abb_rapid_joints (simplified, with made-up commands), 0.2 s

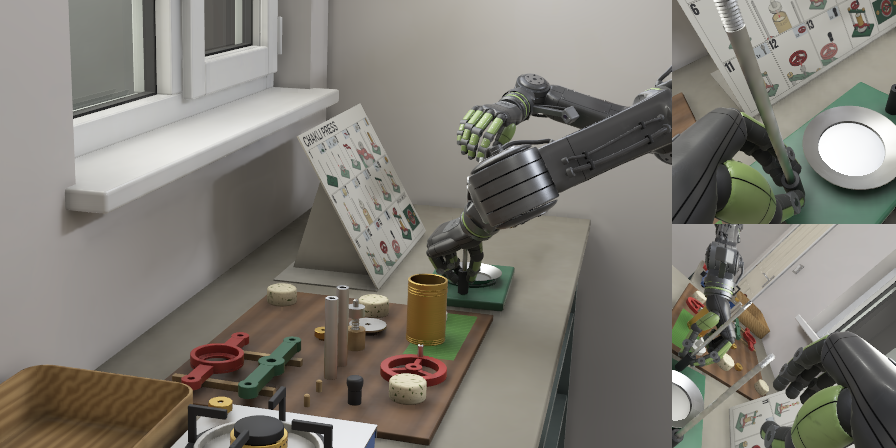R joints 53 27 -36 69 113 -77 -80, 549 -79 207, 11 58 -81, -15 81 57, 30, tips 15 25 124, 21 69 126, 4 69 125, -12 70 122, -28 72 109. L joints 56 56 -87 117 25 -44 93, 458 135 55, 3 -42 -90, -100 -3 -2, 10, tips 15 -32 124, 24 -57 125, 6 -56 126, -10 -43 56, -22 -41 51. Torso joints 408. Base. Camera -394 1657 588, 57 -78 -25, -80 -60 2
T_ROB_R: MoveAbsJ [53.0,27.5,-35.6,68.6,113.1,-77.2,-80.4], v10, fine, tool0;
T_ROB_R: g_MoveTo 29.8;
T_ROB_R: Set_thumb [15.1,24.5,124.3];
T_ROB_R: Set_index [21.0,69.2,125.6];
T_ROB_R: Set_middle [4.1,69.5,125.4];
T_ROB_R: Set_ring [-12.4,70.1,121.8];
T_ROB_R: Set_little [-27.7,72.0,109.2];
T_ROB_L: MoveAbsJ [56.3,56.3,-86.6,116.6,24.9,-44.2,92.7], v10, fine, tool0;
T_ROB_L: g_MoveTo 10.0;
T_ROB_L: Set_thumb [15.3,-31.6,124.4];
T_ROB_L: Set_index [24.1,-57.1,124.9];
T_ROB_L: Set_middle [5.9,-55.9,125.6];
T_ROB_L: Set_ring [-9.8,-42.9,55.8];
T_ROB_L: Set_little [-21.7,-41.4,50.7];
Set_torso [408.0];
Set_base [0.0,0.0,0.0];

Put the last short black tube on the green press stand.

T_ROB_R: MoveAbsJ [53.0,27.4,-35.6,68.4,113.1,-77.2,-80.4], v10, fine, tool0;
T_ROB_R: g_MoveTo 30.2;
T_ROB_R: Set_thumb [15.1,24.7,124.3];
T_ROB_R: Set_middle [4.1,69.7,125.4];
T_ROB_R: Set_ring [-12.5,70.0,121.8];
T_ROB_R: Set_little [-27.7,71.9,109.2];
T_ROB_L: MoveAbsJ [55.8,56.0,-86.5,115.7,24.4,-43.9,92.8], v30, fine, tool0;
T_ROB_L: g_MoveTo 0.0;
T_ROB_L: Set_thumb [15.3,-41.5,121.7];
T_ROB_L: Set_index [22.6,-51.8,123.2];
T_ROB_L: Set_middle [5.8,-54.2,125.0];
T_ROB_L: Set_ring [-9.9,-43.0,55.4];
T_ROB_L: Set_little [-21.4,-41.4,50.8];
